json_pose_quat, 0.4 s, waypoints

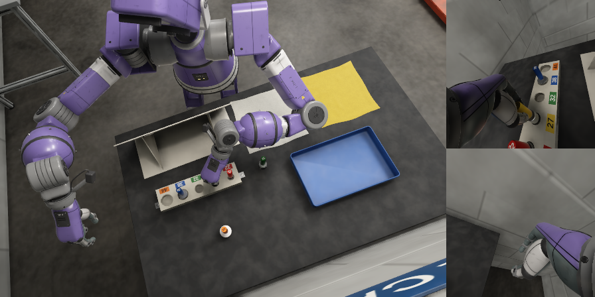R 601 -280 324, 0 0 -100, 100 0 0, 20, tips 15 22 124, 15 72 126, 7 43 74, -10 40 66. L 402 26 104, 0 -1 -100, -85 53 -1, 6, tips 15 -31 124, 16 -59 125, 7 -44 63, -10 -43 56. Base. Camera 698 154 1092, -38 -8 -92, 3 99 -10
{"right": {"position": [0.601, -0.280, 0.324], "rotation": [0.000, -0.705, -0.709, 0.001], "gripper": 0.020, "thumb": [0.015, 0.022, 0.124], "index": [0.015, 0.072, 0.126], "middle": [0.007, 0.043, 0.074], "ring": [-0.010, 0.040, 0.066]}, "left": {"position": [0.402, 0.026, 0.104], "rotation": [0.000, -0.485, 0.875, -0.004], "gripper": 0.006, "thumb": [0.015, -0.031, 0.124], "index": [0.016, -0.059, 0.125], "middle": [0.007, -0.044, 0.063], "ring": [-0.010, -0.043, 0.056]}, "base": [0.000, 0.000, 0.000]}

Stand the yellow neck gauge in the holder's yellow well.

{"right": {"position": [0.600, -0.280, 0.324], "rotation": [0.000, -0.705, -0.710, 0.000], "ring": [-0.010, 0.040, 0.065]}, "left": {"position": [0.404, 0.025, 0.094], "rotation": [0.000, -0.481, 0.877, 0.000], "gripper": 0.000, "thumb": [0.019, -0.059, 0.113], "index": [0.021, -0.033, 0.113], "middle": [0.007, -0.045, 0.063]}}
